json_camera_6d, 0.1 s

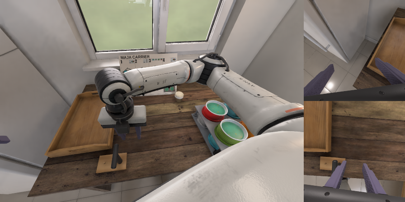R -82 140 407, 0 66 75, 100 -4 4, 50. L -518 159 285, -39 34 86, 67 -53 52, 128. Base. Camera 547, 0 -70 -72
{"right": {"position": [-0.082, 0.140, 0.407], "rotation": [-0.060, -0.750, 0.659, 0.998, -0.044, 0.042], "gripper": 0.050}, "left": {"position": [-0.518, 0.159, 0.285], "rotation": [-0.628, -0.778, 0.025, 0.675, -0.528, 0.516], "gripper": 0.128}, "base": [0.000, 0.000, 0.000]}

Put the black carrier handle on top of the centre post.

{"right": {"position": [-0.125, 0.170, 0.391], "rotation": [-0.099, -0.718, 0.689, 0.995, -0.069, 0.071], "gripper": 0.050}, "left": {"position": [-0.518, 0.160, 0.285], "rotation": [-0.628, -0.778, 0.025, 0.675, -0.528, 0.515], "gripper": 0.128}, "base": [0.000, 0.000, 0.000]}
